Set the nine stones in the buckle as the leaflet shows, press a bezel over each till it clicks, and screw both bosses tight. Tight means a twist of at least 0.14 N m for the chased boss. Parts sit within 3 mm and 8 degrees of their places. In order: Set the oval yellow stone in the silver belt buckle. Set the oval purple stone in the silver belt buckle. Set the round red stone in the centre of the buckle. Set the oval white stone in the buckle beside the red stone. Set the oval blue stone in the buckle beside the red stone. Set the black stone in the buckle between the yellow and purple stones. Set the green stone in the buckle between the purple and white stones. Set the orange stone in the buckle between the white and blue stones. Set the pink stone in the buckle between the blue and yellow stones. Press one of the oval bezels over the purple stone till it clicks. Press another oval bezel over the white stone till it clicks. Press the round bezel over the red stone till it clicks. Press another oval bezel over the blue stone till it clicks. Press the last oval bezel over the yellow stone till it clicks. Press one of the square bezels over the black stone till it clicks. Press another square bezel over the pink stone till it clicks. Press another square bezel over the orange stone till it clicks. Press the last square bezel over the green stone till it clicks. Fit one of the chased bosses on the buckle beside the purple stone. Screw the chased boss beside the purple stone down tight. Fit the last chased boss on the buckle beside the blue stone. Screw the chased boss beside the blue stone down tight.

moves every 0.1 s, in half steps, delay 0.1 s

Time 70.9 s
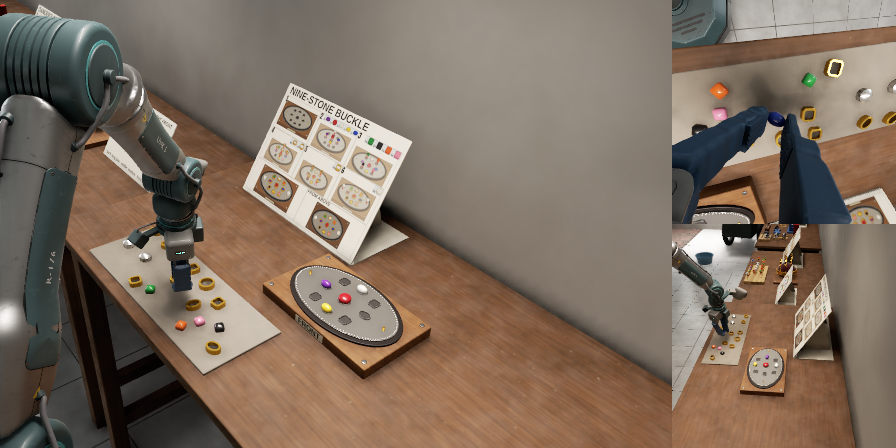C533 R435680478494598520469479593021e428552396

R619476482501472498500
R617482480500472500500
R620486480500474500500
R620490480498474499500
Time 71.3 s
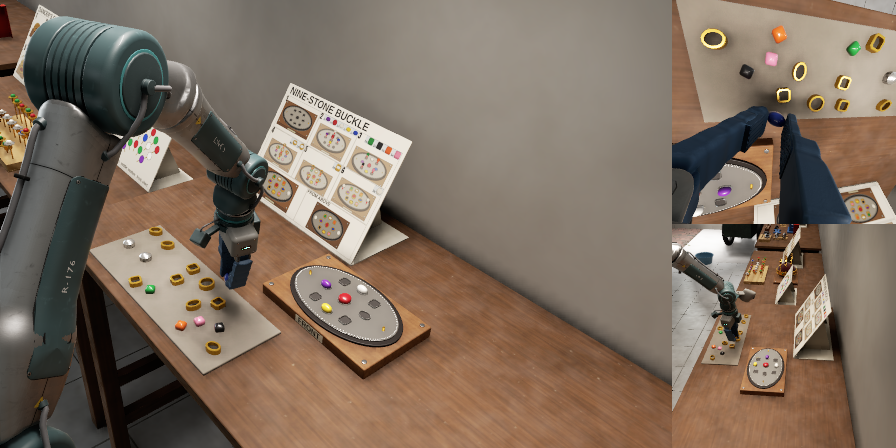C533 R459675475489598518451479584021e440552393

R620494480500472497500
R619498482501472498500
R619500482500472500500
R619504482500474500500
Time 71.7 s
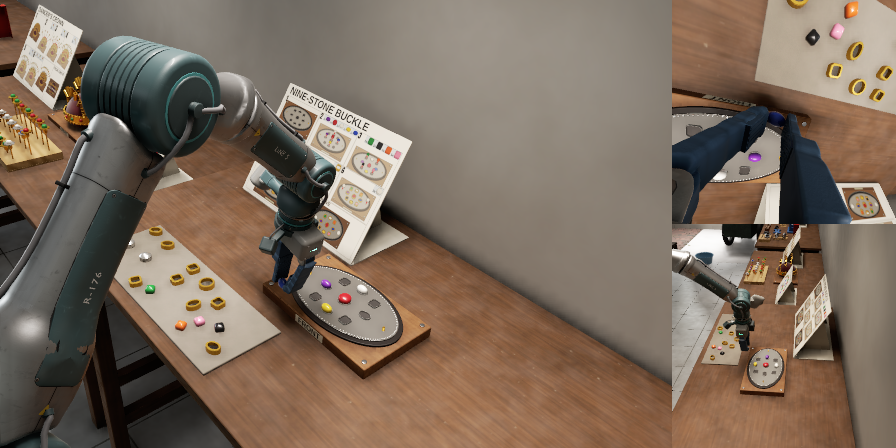C533 R484674471486598516435479573021e452557393

R619508482501474498500
R612516481501476498500
R599520482500478497500
R570524488498484499500
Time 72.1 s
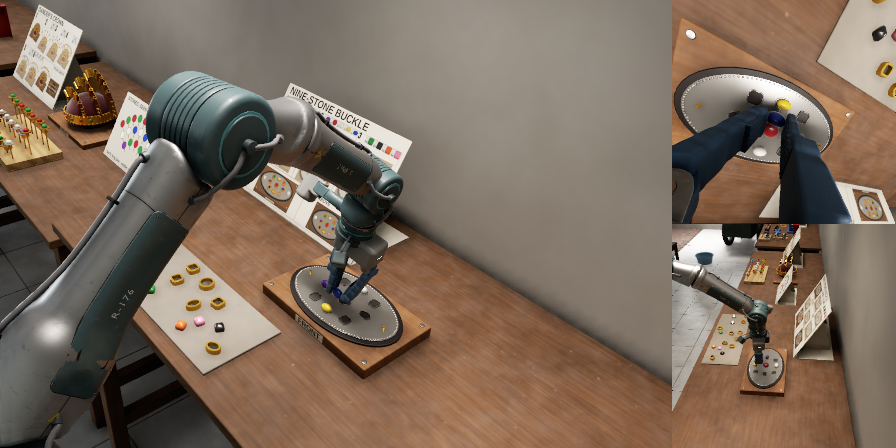C533 R506675468483598514423479560021e467566394

R542524493500490500500
R515516496501496498500
hold
hold
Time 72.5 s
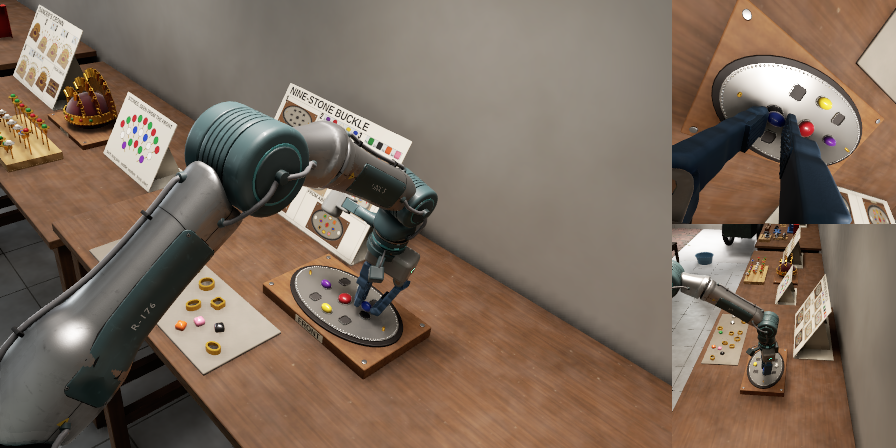C533 R520681465482598511417479552021e474573396

hold
hold
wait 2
R497498500
hold
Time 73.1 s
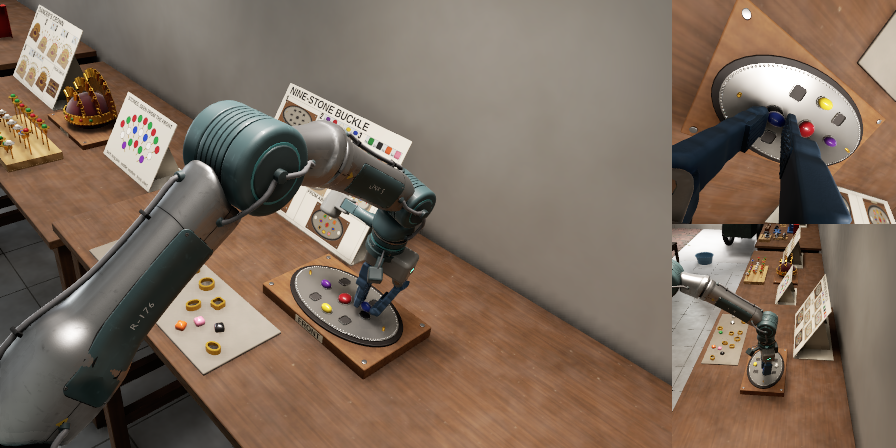C533 R520681465483598512417479552021e474573396

hold
hold
R497506498
R497516498500498500500
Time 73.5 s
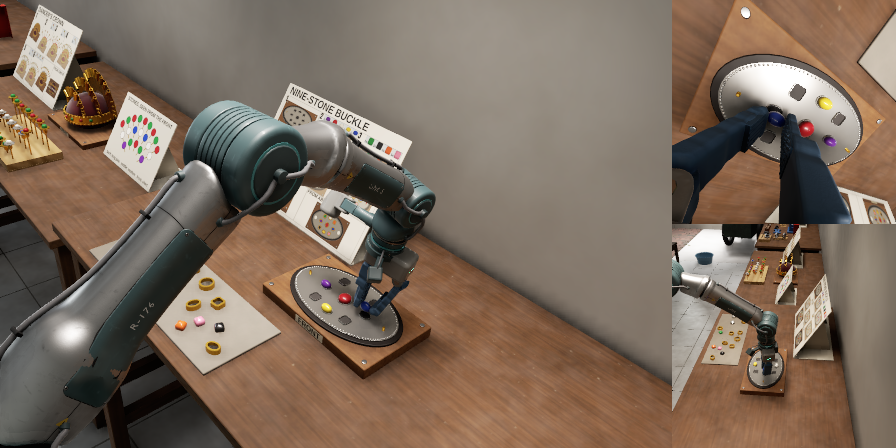C533 R520681466483598512417479552021e474573396

R498518499
R500512500
R500504497
R498502496
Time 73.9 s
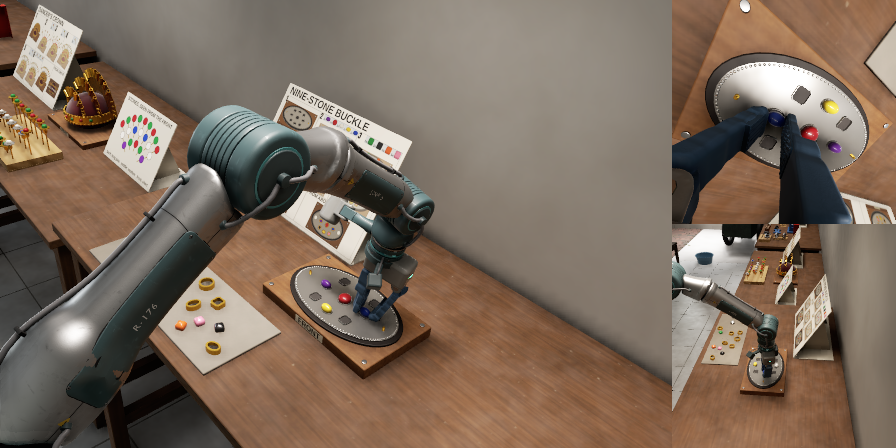C533 R520685466482598511417479551021e474575397

hold
hold
R497500500497500500510
R497500500498500499504
R498500499500500500500
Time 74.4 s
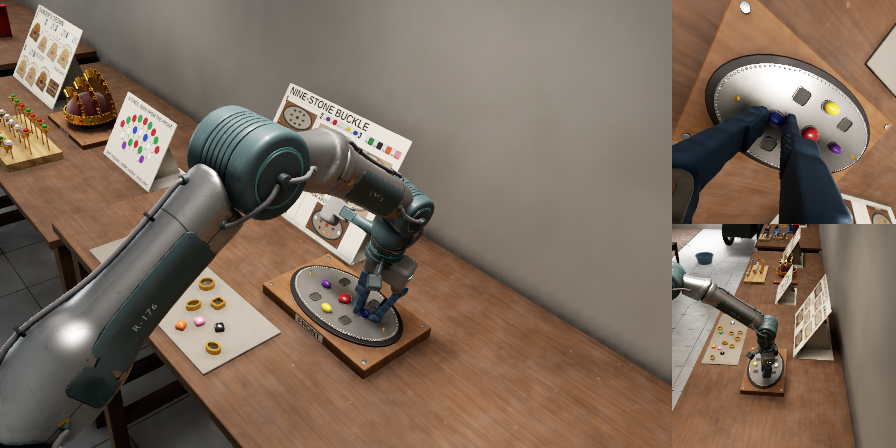C533 R520685465482598511417479551022e475575397

hold
hold
hold
R498490499
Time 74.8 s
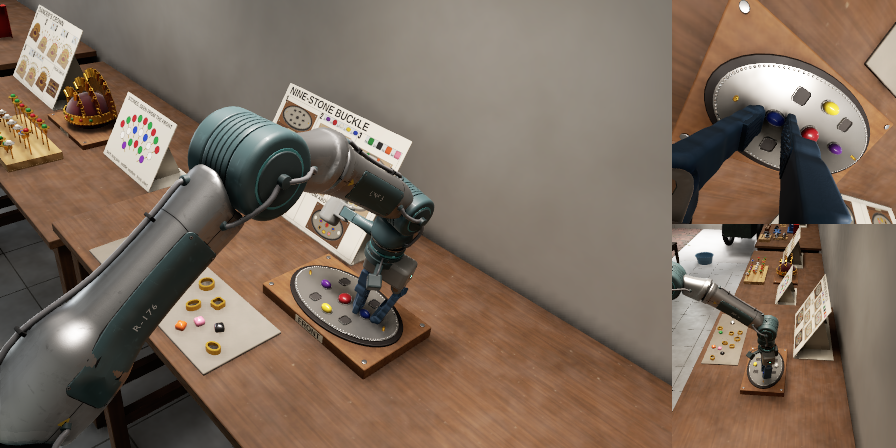C533 R520685465482598511417479551025e475575397

R498472499
R478456497
R443452494
R411458493
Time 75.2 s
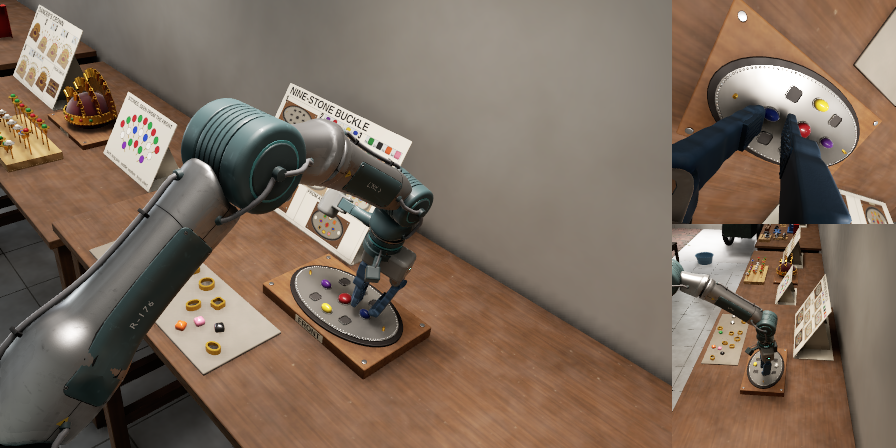C533 R517679465482598511417479552025e473572396

R394470493500498500500
R387482490
R385492489
R385496489500498503500
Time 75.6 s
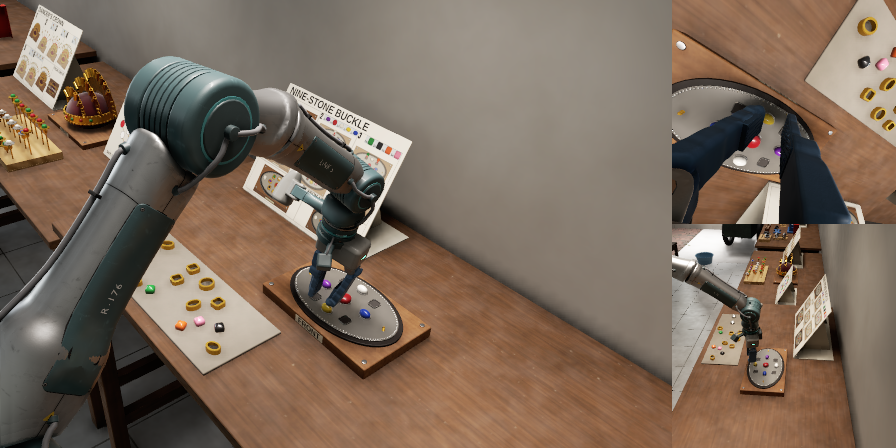C533 R498675464483598511416479551025e461561392

R385502489
R387508490
R387516490
R394526490
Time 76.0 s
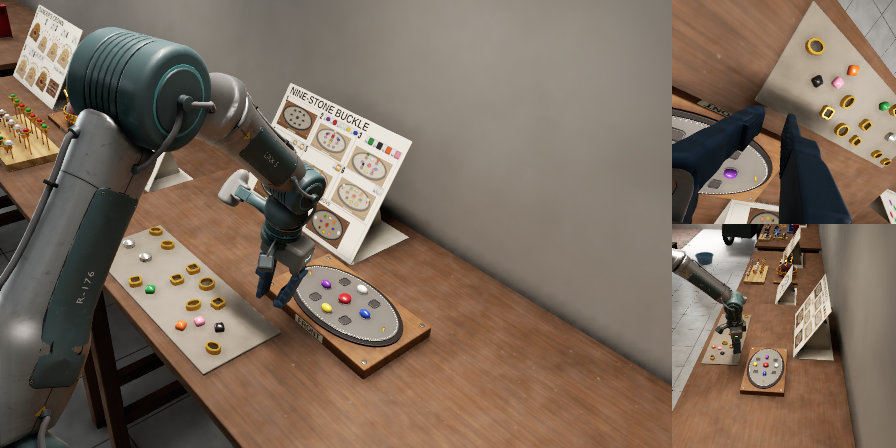C533 R471676462482598511416479550025e449553390

R405536489500498503500
R428540490
R457538494
R482526497
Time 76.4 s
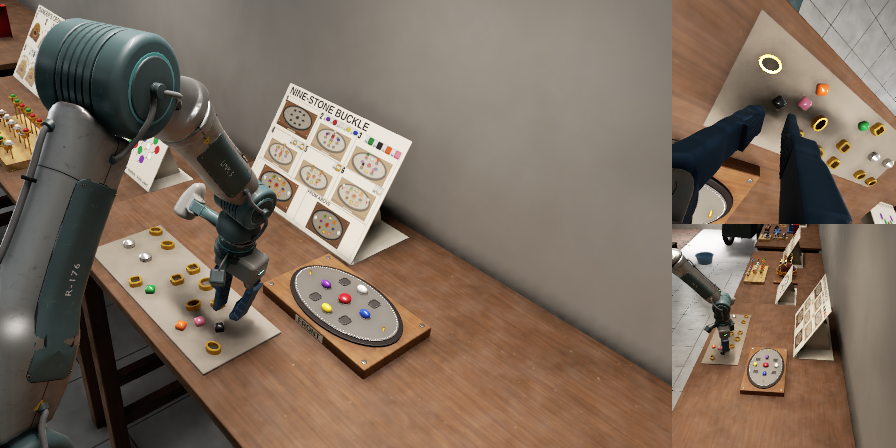C533 R455683461481598511416478549025e441552392

R495512497
hold
hold
hold
hold
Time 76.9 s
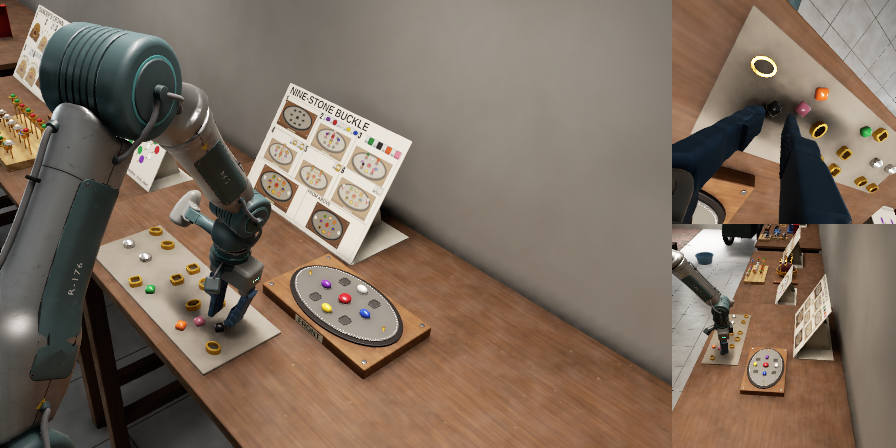C533 R452687461481597511416478549025e441553394

hold
R502496497
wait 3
R493510495
R490520493500498500500
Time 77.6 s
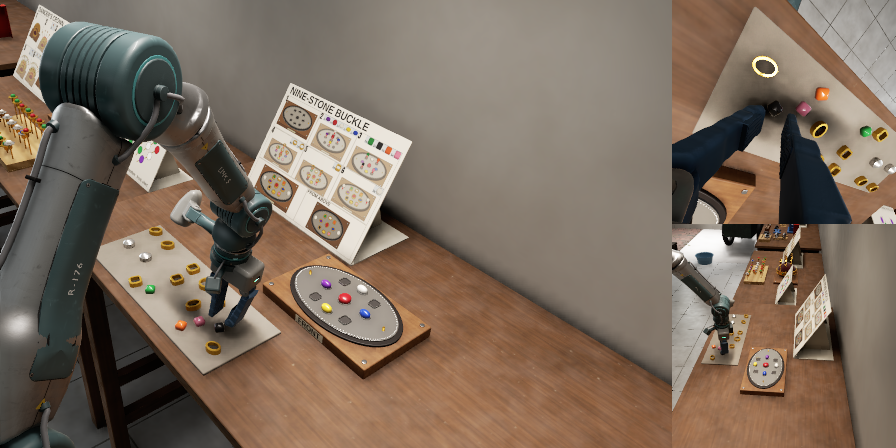C533 R452687460481597511416478549025e441553394

R492528494
R498526496501498498500
R500518497
R500506497500500500488
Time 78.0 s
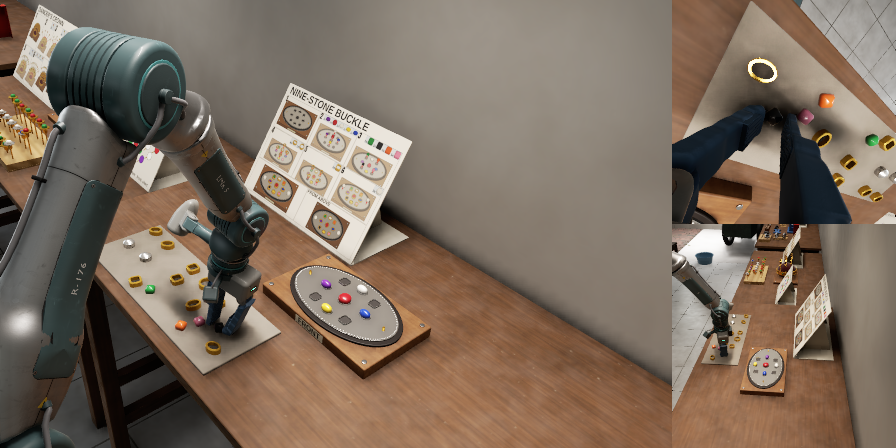C533 R451691460481597511415478549025e442555397

hold
hold
hold
R498498499502500501500
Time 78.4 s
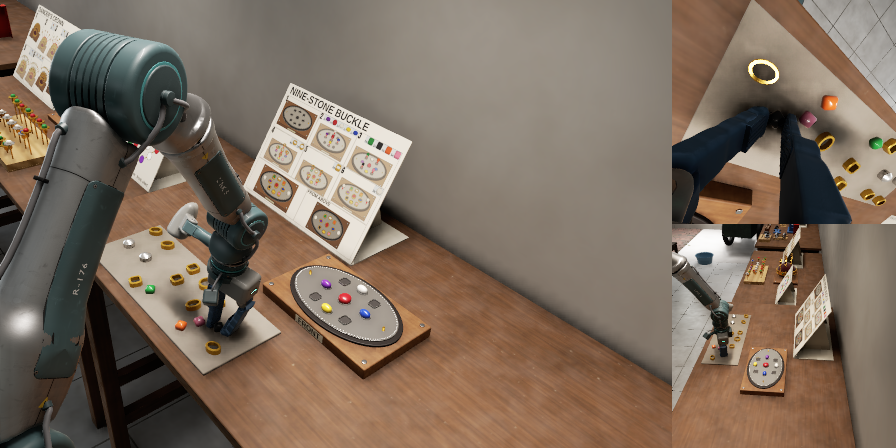C533 R451693460481598511415478548020e442556397

R498480499
R503458500502498501493
R526434509500492500500
R553424518500484500500
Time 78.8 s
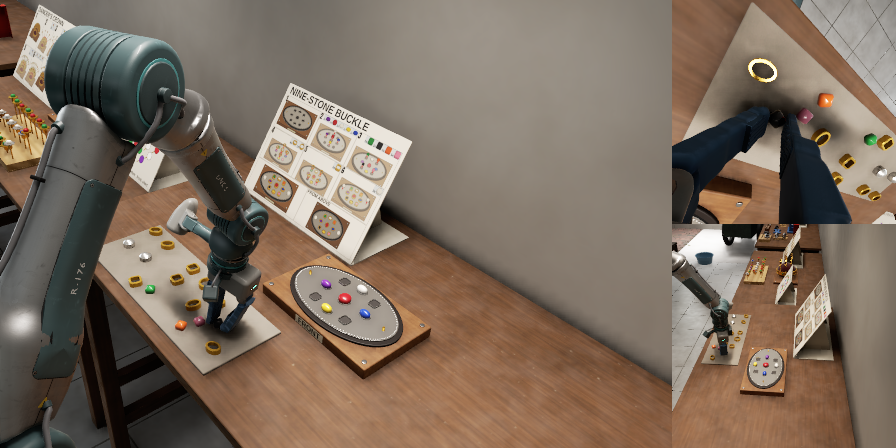C533 R451689460481597511415478548020e441554395

R583434532500476500500
R603454539499470502500
R615474543499468502500
R617488542500466500500
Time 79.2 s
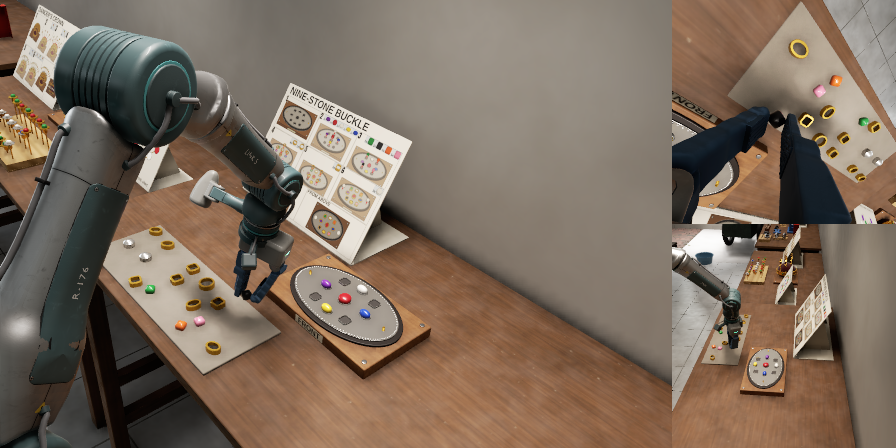C533 R467676466479597508409478534020e447555394

R610504539501468498500
R599518534501472498500
R569528524501480498500
R540528513501488498500
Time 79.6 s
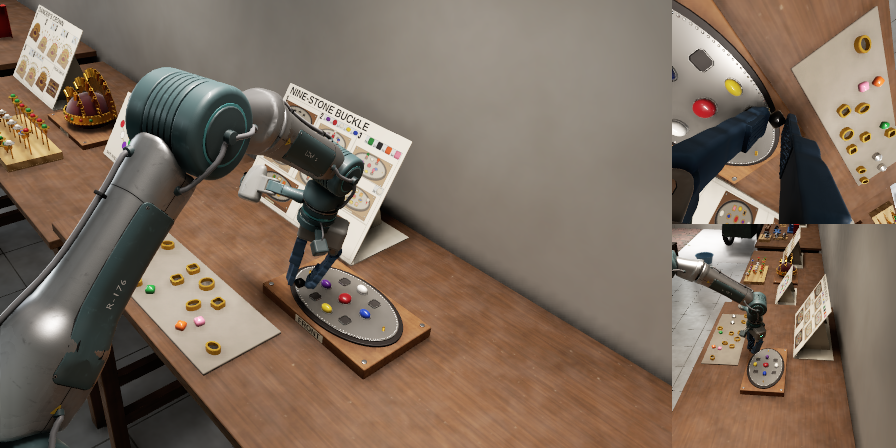C533 R487676474477597503404477514020e460568402

R514518505
R504504501501498498500
hold
hold
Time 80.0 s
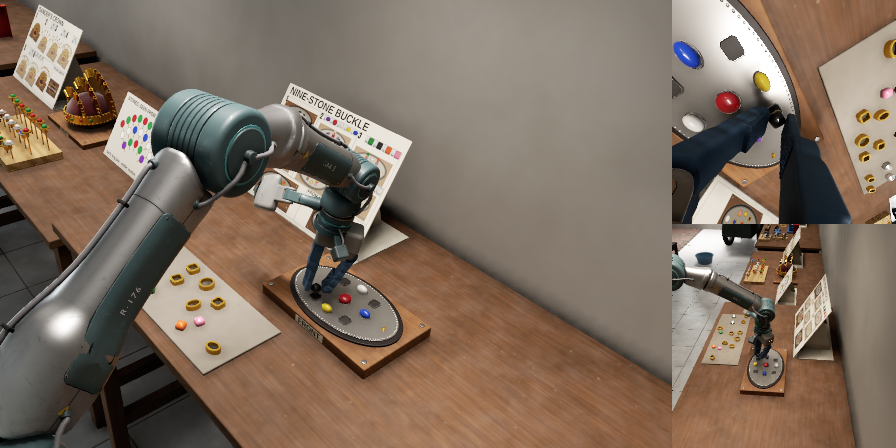C533 R495681476478597502403478506020e463573405

hold
hold
hold
R497498498
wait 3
R501508498
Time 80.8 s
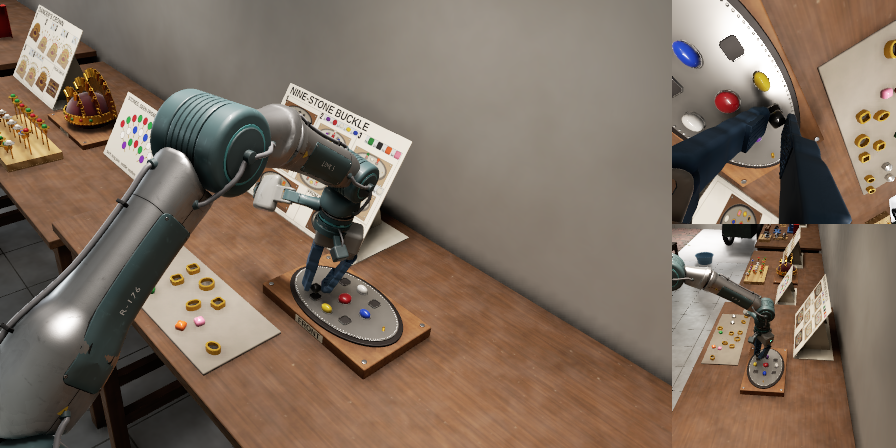C533 R495681476478597502403478506020e463573405

R501518498500498500500
R500518497
R498510499
R498504499
